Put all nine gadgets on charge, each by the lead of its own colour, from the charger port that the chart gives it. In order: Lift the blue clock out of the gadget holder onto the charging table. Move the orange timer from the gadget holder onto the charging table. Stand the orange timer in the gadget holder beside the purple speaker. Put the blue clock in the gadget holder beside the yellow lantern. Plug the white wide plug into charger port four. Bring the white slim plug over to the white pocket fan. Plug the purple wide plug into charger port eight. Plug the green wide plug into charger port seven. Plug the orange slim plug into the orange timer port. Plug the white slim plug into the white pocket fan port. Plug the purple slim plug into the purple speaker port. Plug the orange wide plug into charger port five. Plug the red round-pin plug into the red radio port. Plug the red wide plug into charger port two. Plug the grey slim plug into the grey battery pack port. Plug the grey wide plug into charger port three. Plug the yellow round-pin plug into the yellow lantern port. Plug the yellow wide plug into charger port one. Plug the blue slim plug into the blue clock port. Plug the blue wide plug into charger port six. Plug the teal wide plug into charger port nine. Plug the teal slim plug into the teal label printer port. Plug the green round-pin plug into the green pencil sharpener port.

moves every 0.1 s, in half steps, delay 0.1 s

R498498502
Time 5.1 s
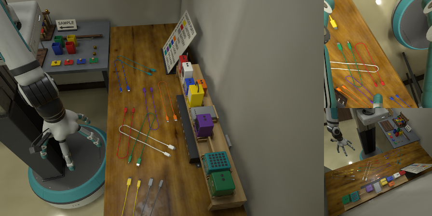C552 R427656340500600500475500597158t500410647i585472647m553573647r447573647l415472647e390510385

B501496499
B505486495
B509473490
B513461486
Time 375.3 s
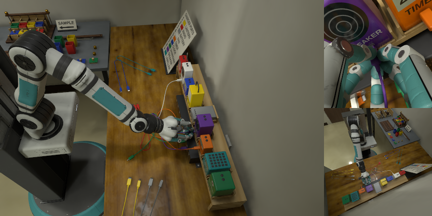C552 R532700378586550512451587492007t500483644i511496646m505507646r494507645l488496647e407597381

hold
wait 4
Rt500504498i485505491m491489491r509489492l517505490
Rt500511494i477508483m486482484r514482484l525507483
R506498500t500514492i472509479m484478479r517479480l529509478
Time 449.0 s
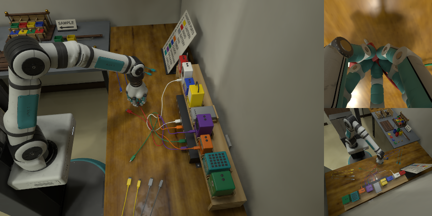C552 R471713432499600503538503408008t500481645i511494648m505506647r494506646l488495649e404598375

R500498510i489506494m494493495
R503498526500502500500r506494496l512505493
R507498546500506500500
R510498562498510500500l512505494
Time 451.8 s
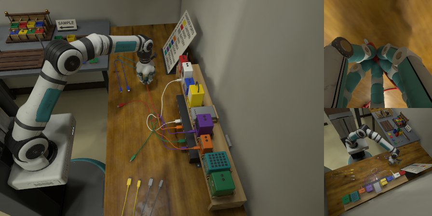C552 R480714472500600500509500400008t500482644i512494649m506506647r494506647l488495649e417616399

hold
hold
hold
hold
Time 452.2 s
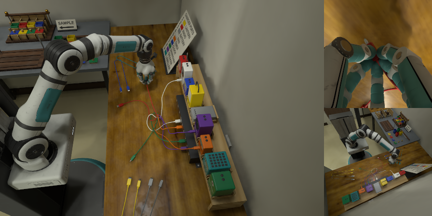C552 R480714472500600500509500400008t500482644i512494649m506506647r494506647l488495649e417616399

hold
hold
hold
hold
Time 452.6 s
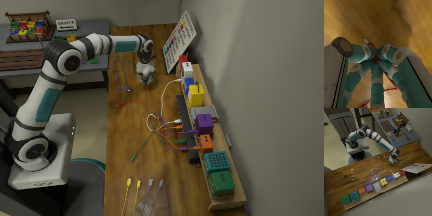C552 R480714472500600500509500400008t500482644i512494649m506506647r494506647l488495649e417616399

hold
hold
hold
hold
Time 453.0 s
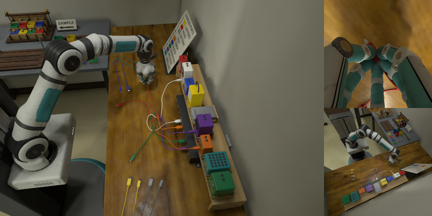C552 R480714472500600500509500400008t500482644i512494649m506506647r494506647l488495649e417616399

hold
R500502492i489505494m494494496r506495496
R500508486r505495496
R503512480
R503512478
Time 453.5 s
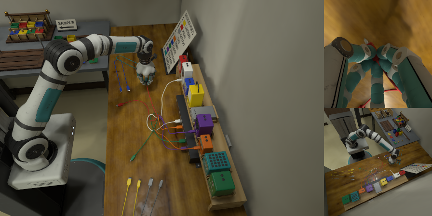C552 R480715470500600500509500400008t500482644i512494649m506506647r494506647l488495649e417616399

R503512476l510505494
R503510478i490505494
R502508484
R500504488
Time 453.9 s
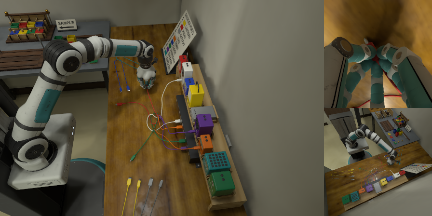C552 R481718466500600500509500400008t500482644i512494649m506506647r493506647l488495649e417615397

Ri489505494m494493495l511505494
Ri488505493r507494495l512505493
Rt500501500i487506493m493492494r507493495l513505493
hold
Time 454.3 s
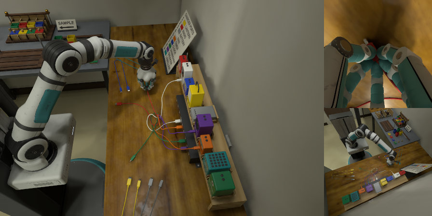C552 R481718465500600501509501400008t500482644i511495649m505506647r494507647l488495649e417614397

hold
Ri488505493l512505493
R498498498t500498501i495503495m498498497r502499497l505503495
Rt500494502i507499497m506509499r495509499l494499497
Rt500491502i513497498m510515499r491514499l488497498
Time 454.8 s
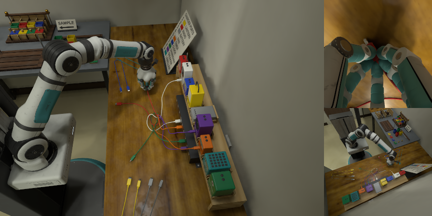C552 R481718465500600501509501400009t500481644i512495648m506507647r493507647l487495648e417614397

Rt500492502i514497499m510516499r491515500l487496499
Rt500501501i505499501m504507501r497506501l495499501
R498494498t500501501i503499501m502503501r498503501l497499501
R500488498t500498500i503499500m502502500r498502500l497499500
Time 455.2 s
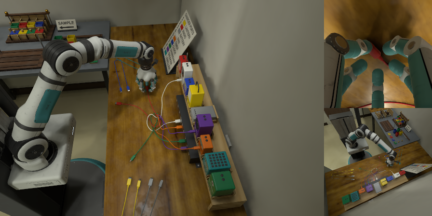C552 R481718465500600500509500400034t500475647i523493647m515521647r485520647l477492647e417614397

R500474498t500493500i507498500m504505500r496505500l493498500
R498458498t500499500i501500500m500501500r500501500l499500500
R498448498t500498500i502499500m501502500r499502500l498499500
R498448498t500496500i504498500m502503500r498503500l496499500
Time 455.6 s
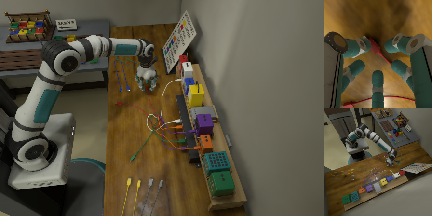C552 R481711465500600500509500400041t500472647i527492647m517523647r484523647l473491647e416612395

R500464498t500494500i506498500m503504500r496505500l495498500
Rm503504500r497504500
hold
Ri501500500m501501500
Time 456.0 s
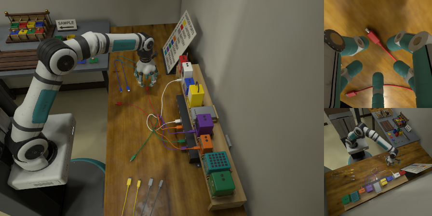C552 R481706465500600500509500400051t500466647i532490647m519527647r480527647l469490647e415611394

R498502498t500502500i498501500m499499500r501499500l501500500
R496520498500492500500t500504498i494502498m497496498r503496498l506502498
R496540498502484500500t500502500i498500500m500499500r501499500l501501500
R498544498502488500500m500500501
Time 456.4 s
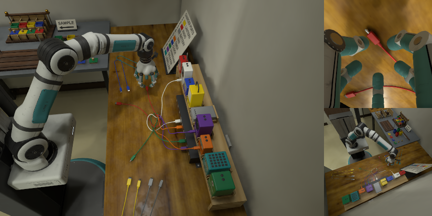C552 R481710465500600500514500401047t500469646i529491646m518525646r482525646l471490646e416612395

R498536498t500499501m501501501
R498528498i501500500
R498522498
R498514498
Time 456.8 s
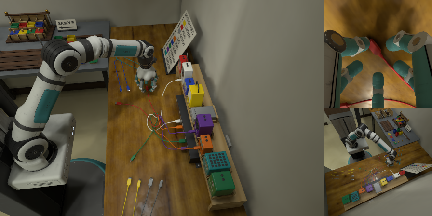C552 R481718465500600501517501401048t500468647i530490647m519526647r481526646l470491647e417614396

R498508498
R500506500
R500506498
R498508498
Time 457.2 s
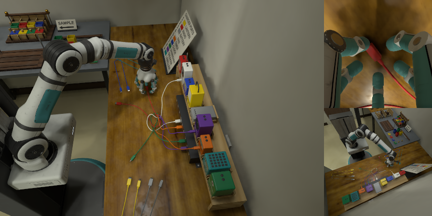C552 R481720465500600501517501401048t500468647i530490646m519526647r481526646l470491647e418615397

R498508498
hold
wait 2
R498506494t500502501i497501500m498497500r502497500l504501500
R498506494500500500500t500503501i496501500m497496500r503496500l505501500
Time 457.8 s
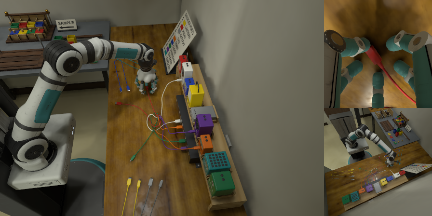C552 R481721465500600502517502401048t500469646i530490646m519526647r481526646l470491647e418615397

Rt500499501i496501500m497496500l505501500
Rt500498500i496502500m497496500r503496500l505502500
Ri496502500m497496500r503496500l505502500
Ri496502500m497496500r503496500l505502500
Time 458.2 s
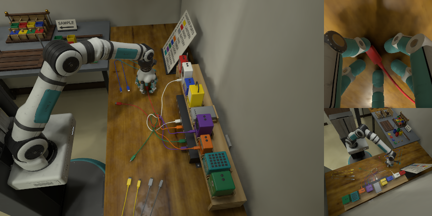C552 R481721465500600503517503402040t500469646i526492647m516521647r484522647l476492647e418614396

R498506496i495501500m497496500r503496500l506502500
R498506496500500500500i495501500m497496500r503496500l506502500
Rt500499501i495501500m497496500r503496500l506502500
Ri495502500m497496500r503496500l506502500
